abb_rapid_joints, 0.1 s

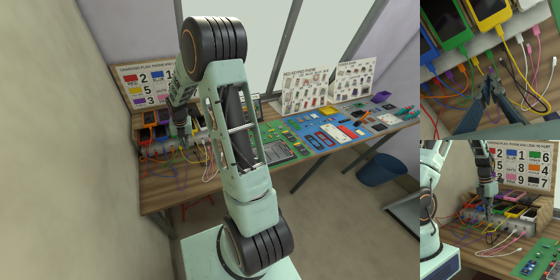R joints -2 35 8 105 -10 36 27, 533 67 96, 8 -1 -100, -19 -98 0, 3. Torso joints 372. Base. Camera -5 109 708, 64 -22 -74, -32 -95 0
MoveAbsJ [-2.2,35.5,7.9,104.8,-10.2,36.1,27.4], vmax, fine, tool0;
g_MoveTo 2.6;
Set_torso [372.4];
Set_base [0.0,0.0,0.0];

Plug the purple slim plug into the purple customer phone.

MoveAbsJ [-1.3,38.5,9.0,104.5,-12.2,33.6,22.4], vmax, fine, tool0;
g_MoveTo 3.6;
